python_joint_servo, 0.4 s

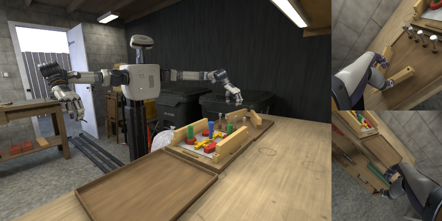R joints 55 96 -48 90 109 -64 -28, 469 -560 202, -1 0 -100, 94 34 -1, 38, tips 15 20 125, 24 73 125, 7 73 125, -10 40 66, -22 39 60. L joints 80 61 -77 94 59 -67 34, 636 366 140, 0 14 -99, -100 1 0, 45, tips 15 -16 124, 24 -77 125, 6 -77 125, -10 -40 66, -22 -39 60. Torso joints 687. Base. Camera 1240 -648 384, -78 57 -24, 60 80 -4
right.servo_j([0.963, 1.668, -0.846, 1.565, 1.907, -1.113, -0.480])
right.gripper.move(0.038)
right.move_thumb(0.015, 0.020, 0.125)
right.move_index(0.024, 0.073, 0.125)
right.move_middle(0.007, 0.073, 0.125)
right.move_ring(-0.010, 0.040, 0.066)
right.move_little(-0.022, 0.039, 0.060)
left.servo_j([1.403, 1.058, -1.351, 1.645, 1.023, -1.175, 0.600])
left.gripper.move(0.045)
left.move_thumb(0.015, -0.016, 0.124)
left.move_index(0.024, -0.077, 0.125)
left.move_middle(0.006, -0.077, 0.125)
left.move_ring(-0.010, -0.040, 0.066)
left.move_little(-0.022, -0.039, 0.060)
torso.move(0.687)
base.move(0.000, 0.000, 0.000)

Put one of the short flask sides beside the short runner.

right.servo_j([0.964, 1.667, -0.845, 1.563, 1.906, -1.114, -0.481])
right.move_index(0.024, 0.074, 0.125)
right.move_little(-0.021, 0.040, 0.059)
left.servo_j([1.335, 1.133, -1.348, 1.569, 1.045, -1.055, 0.454])
left.move_thumb(0.015, -0.017, 0.124)
left.move_index(0.024, -0.076, 0.125)
left.move_ring(-0.010, -0.040, 0.065)
left.move_little(-0.021, -0.039, 0.060)
